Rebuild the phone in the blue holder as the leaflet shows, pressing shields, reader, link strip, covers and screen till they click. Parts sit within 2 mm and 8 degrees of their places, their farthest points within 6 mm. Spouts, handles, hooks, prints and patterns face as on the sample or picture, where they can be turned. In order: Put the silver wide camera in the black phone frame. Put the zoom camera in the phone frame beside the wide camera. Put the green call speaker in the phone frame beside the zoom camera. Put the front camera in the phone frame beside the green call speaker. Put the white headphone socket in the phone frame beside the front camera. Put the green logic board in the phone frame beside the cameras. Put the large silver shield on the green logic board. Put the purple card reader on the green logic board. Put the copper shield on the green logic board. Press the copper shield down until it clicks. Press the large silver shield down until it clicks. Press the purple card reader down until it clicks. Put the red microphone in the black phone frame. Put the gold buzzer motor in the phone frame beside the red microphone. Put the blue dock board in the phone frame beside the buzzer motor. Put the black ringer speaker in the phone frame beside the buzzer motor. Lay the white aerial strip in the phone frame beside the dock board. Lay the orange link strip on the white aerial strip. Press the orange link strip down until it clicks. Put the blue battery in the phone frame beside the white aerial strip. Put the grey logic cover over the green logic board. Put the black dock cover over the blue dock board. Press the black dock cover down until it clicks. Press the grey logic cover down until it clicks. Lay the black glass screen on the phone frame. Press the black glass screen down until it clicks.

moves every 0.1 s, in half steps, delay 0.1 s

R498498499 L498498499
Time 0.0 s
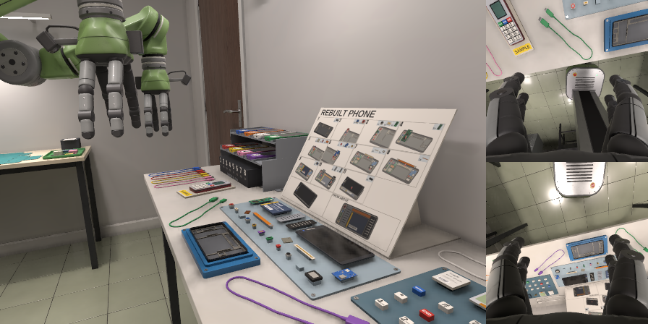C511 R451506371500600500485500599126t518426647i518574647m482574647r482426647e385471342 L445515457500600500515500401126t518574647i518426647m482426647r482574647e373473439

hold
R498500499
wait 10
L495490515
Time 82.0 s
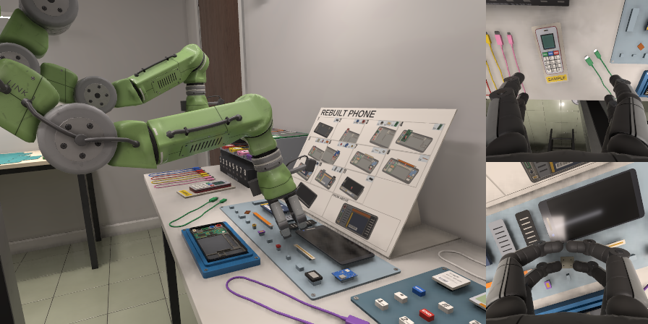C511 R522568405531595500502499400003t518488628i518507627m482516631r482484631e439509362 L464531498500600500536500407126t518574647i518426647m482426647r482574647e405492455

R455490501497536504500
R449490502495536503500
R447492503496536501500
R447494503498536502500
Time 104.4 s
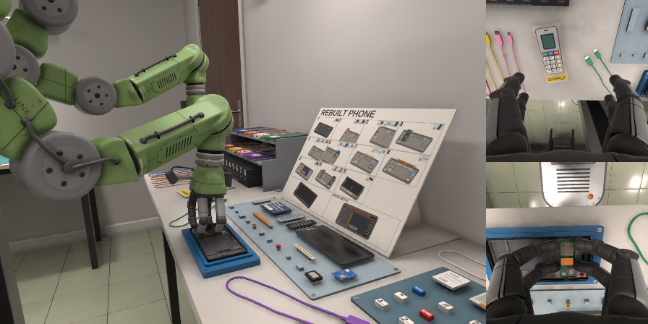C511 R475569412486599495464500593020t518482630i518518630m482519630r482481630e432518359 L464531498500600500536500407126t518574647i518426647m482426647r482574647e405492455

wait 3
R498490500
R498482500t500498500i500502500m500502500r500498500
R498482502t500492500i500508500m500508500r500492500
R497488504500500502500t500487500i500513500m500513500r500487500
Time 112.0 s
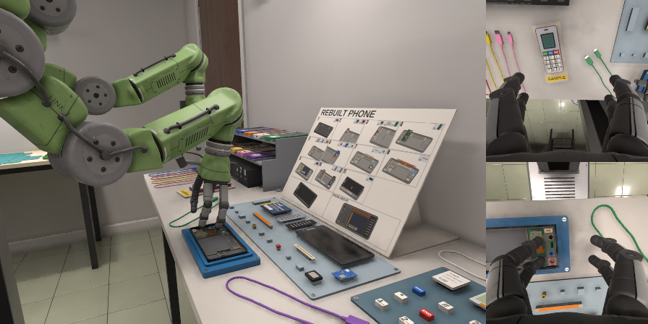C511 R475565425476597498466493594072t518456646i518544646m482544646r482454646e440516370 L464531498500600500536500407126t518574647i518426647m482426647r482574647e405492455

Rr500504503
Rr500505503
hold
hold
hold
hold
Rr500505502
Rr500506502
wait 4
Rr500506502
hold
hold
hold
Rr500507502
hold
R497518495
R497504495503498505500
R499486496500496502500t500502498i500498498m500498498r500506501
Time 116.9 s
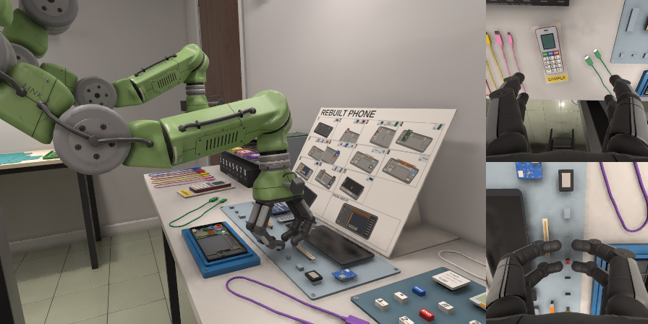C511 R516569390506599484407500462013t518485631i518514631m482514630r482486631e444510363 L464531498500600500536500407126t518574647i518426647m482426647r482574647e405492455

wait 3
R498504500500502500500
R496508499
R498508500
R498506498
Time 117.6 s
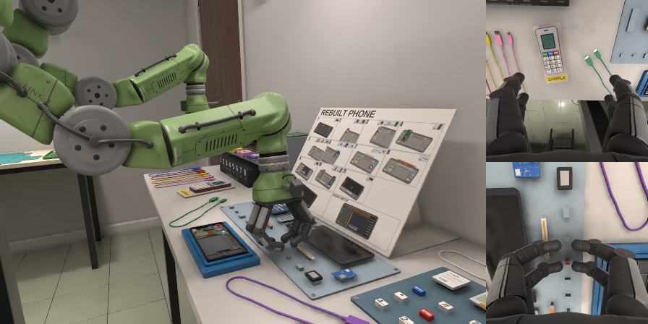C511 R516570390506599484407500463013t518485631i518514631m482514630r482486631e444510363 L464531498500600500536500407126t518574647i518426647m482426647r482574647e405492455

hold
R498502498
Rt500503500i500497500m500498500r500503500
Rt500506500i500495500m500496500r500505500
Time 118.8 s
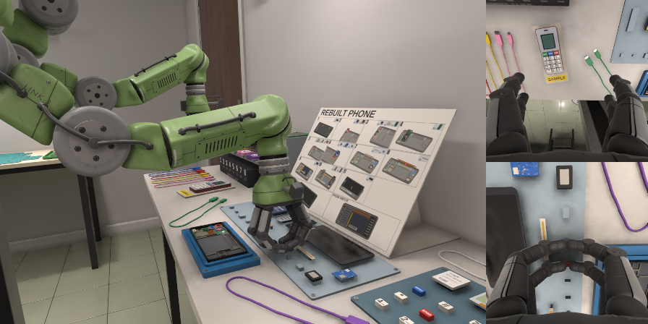C511 R516571390506599484407500463000t518493631i518507631m482510631r482491631e444510363 L464531498500600500536500407126t518574647i518426647m482426647r482574647e405492455

Rt500502499
R498498500
R498490500
R494484499t500502499r500506497
R475482494
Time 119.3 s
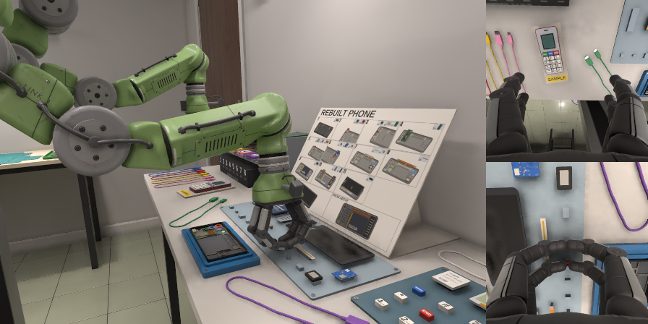C511 R516569390506599484407500463000t518493630i518506630m482510632r482491632e444510363 L464531498500600500536500407126t518574647i518426647m482426647r482574647e405492455

R451484488502500502500
R424488482504500503500
R410492477
R414496480502502502500
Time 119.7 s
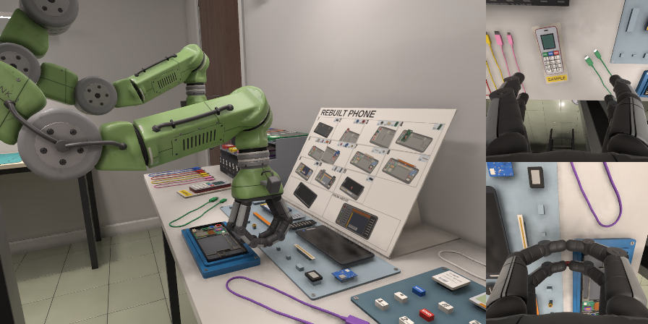C511 R501567386506599486407500463000t518493630i518506630m482510632r482491632e431511356 L464531498500600500536500407126t518574647i518426647m482426647r482574647e405492455

R430500483504502503500t500501499
R449504488i500497499
R465508492501500504500
R483510495
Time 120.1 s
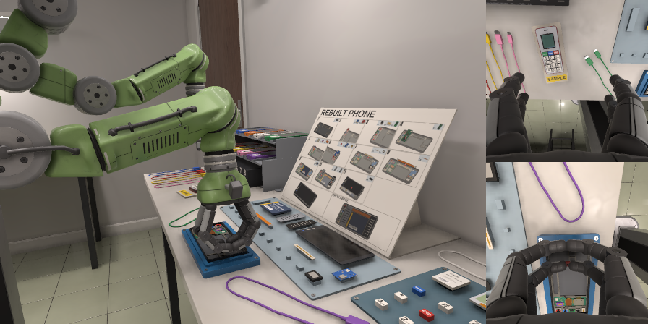C511 R489567384504599488407499464000t518493630i518506630m482510632r482491632e422511350 L464531498500600500536500407126t518574647i518426647m482426647r482574647e405492455

R494512497
R498510500
R498508500
hold
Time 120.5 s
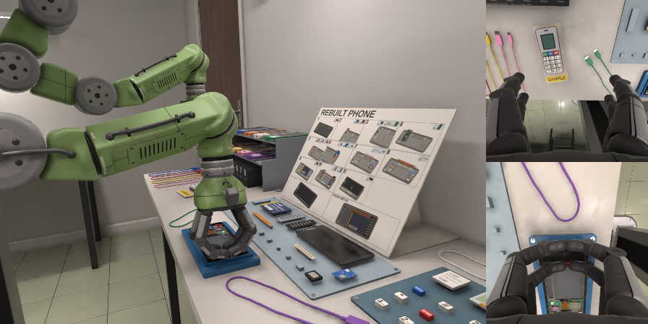C511 R488570384503599488407499464000t518493630i518506630m482510632r482491632e421511350 L464531498500600500536500407126t518574647i518426647m482426647r482574647e405492455

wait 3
Ri500498498
hold
hold
Rt500500499i500499499m500495497r500505497
Rt500498500i500502500m500498498r500501498
Rt500495501i500506501m500502499r500498499
Rt500495501i500507501m500503499r500496499
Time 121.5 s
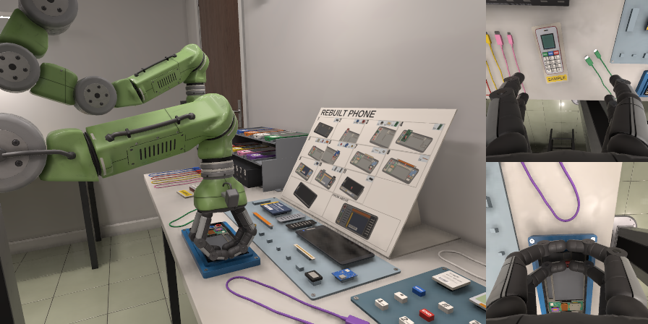C511 R488570384503599488407499464000t518492630i518506630m482510632r482491631e421511350 L464531498500600500536500407126t518574647i518426647m482426647r482574647e405492455

hold
Rt500498500
Ri500501500r500499500
hold
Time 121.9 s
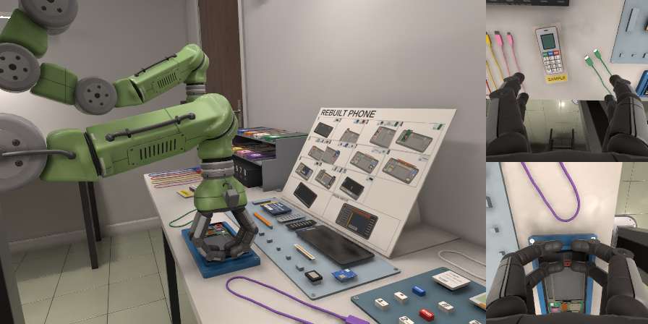C511 R488570384503599488407499464010t518487631i518513631m482513631r482487630e421511350 L464531498500600500536500407126t518574647i518426647m482426647r482574647e405492455

hold
R500490500t500501500
R500482502t500499500i500501500m500502500r500498500
R506482515
R515486531498500498500
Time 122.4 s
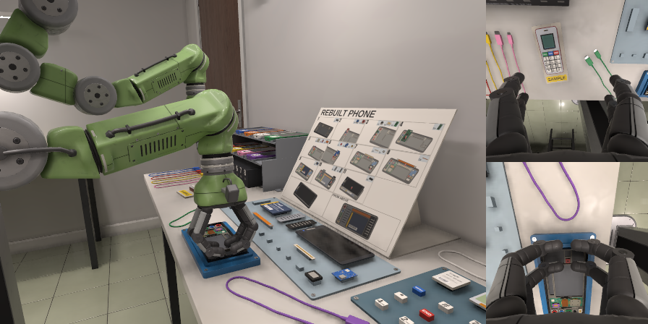C511 R489568384503599488407499464010t518487631i518513631m482513631r482487630e422511350 L464531498500600500536500407126t518574647i518426647m482426647r482574647e405492455

R522490550
R530492566
R534496575498500500500
R536498577498498498500
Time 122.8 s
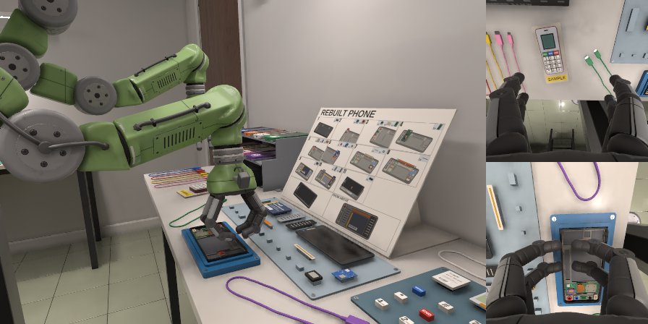C511 R496566399504599486407499464012t518486631i518514631m482514631r482486631e433510359 L464531498500600500536500407126t518574647i518426647m482426647r482574647e405492455

R533500572
R528502563500500498500
R524506553498500498500
R519508544
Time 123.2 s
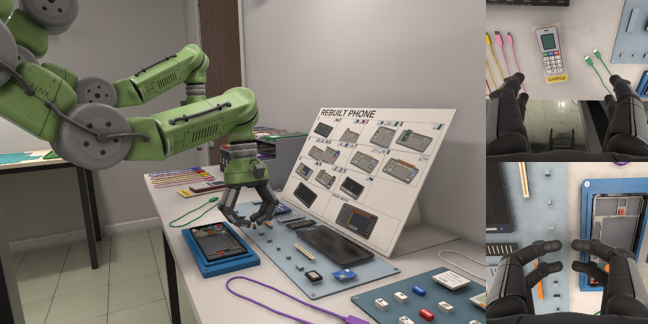C511 R502567413505599484407499464012t518486631i518514631m482514631r482486631e443509370 L464531498500600500536500407126t518574647i518426647m482426647r482574647e405492455

R513510531500500498500
R509510520
R505506509
hold
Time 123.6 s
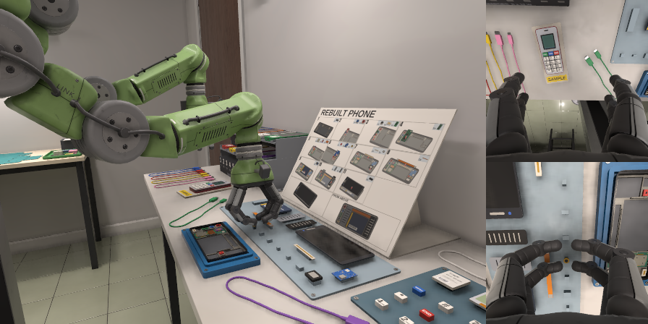C511 R505569418506598484407499464012t518486631i518514631m482514631r482486631e447509374 L464531498500600500536500407126t518574647i518426647m482426647r482574647e405492455

R498498498
hold
hold
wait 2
R498504500
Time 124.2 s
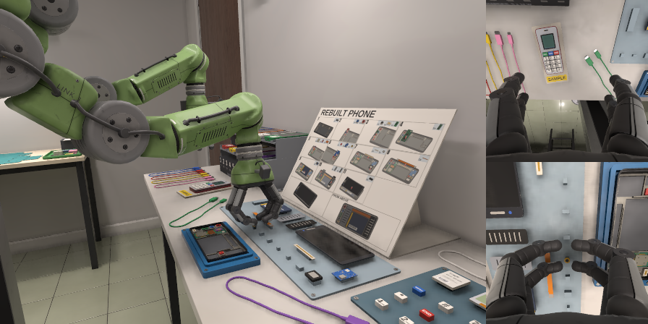C511 R505569418506599484407500464012t518486631i518514631m482514631r482486631e447509374 L464531498500600500536500407126t518574647i518426647m482426647r482574647e405492455

R498508500
R498508498
R498506498
hold
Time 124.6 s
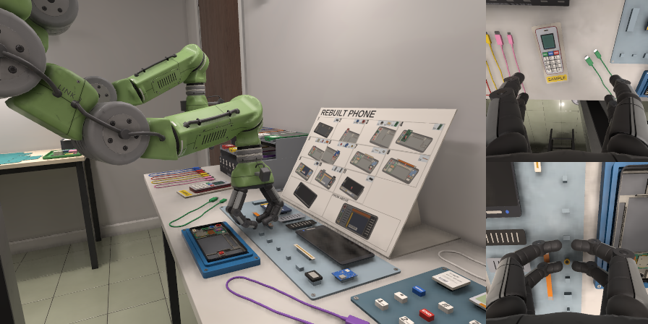C511 R505571418506599484407500464012t518486631i518514631m482514631r482486631e447509374 L464531498500600500536500407126t518574647i518426647m482426647r482574647e405492455

R498502498
Rt500503500i500497500m500497500r500503500
Rt500506500i500495500m500495500r500505500
Ri500495500m500495500
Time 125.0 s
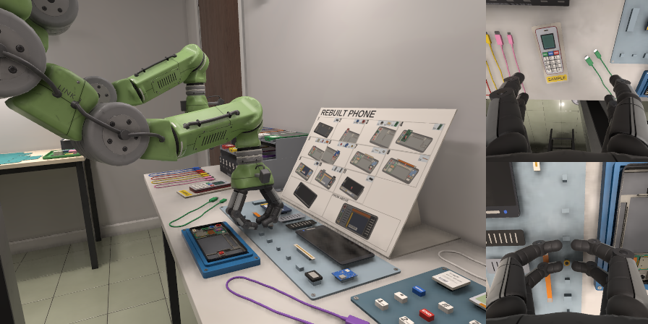C511 R505571418506599484407500464007t518489631i518512631m482512631r482487631e446509374 L464531498500600500536500407126t518574647i518426647m482426647r482574647e405492455

Rt500504500i500494500m500495500r500505500
Rt500504500i500494500m500495500r500505500
Rt500504500m500500499r500500499
Rt500499500i500499499m500498499r500502499
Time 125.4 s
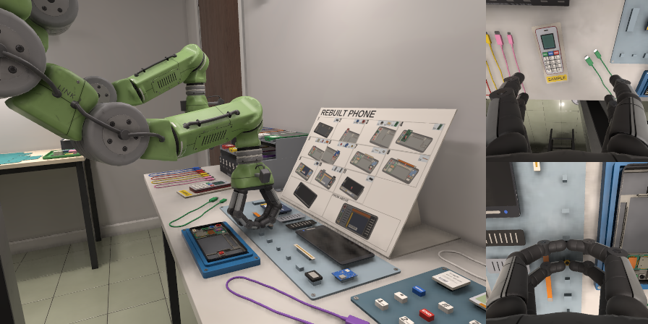C511 R505571418506599484407500464000t518493631i518507631m482510632r482490632e446509374 L464531498500600500536500407126t518574647i518426647m482426647r482574647e405492455

Rt500500498i500497497m500495497r500504497
R500498500
Rt500502498i500496497m500494497r500506497
Rt500501499i500497498m500495497r500505497
